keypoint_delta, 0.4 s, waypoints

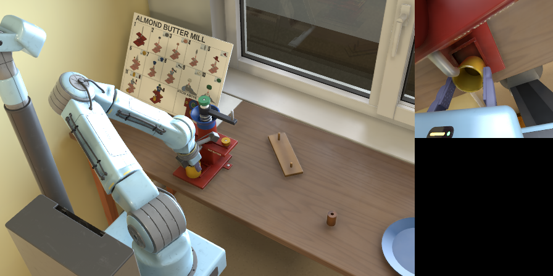R -121 1236 1182, 20 96 17, 64 0 -77, 48. Camera 1295, -5 68 73, 100 7 0

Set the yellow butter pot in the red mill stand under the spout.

R510502515507501492495501507
